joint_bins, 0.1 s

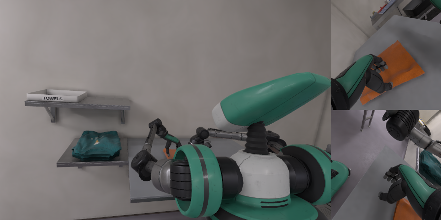R joints 104 22 -88 104 97 -62 -9, 415 99 886, -1 -11 -99, 0 99 -11, 44, tips 15 17 124, 21 76 126, 4 76 126, -13 77 122, -28 79 109. L joints 79 20 -39 59 87 -91 -63, 631 91 887, 1 -12 -99, 0 99 -12, 44, tips 15 -18 124, 21 -76 125, 4 -76 125, -13 -77 122, -27 -79 109. Torso joints 162. Base. Camera -363 409 1354, 95 -23 -19, -22 -97 9

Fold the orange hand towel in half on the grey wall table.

128 128 128 128 128 128 129 117 128 128 128 128 128 128 128 128 128 128 128 128 128 128 128 128 129 128 129 128 128 128 115 128 128 128 128 128 128 128 128 128 128 128 128 128 128 128 128 138 129 128
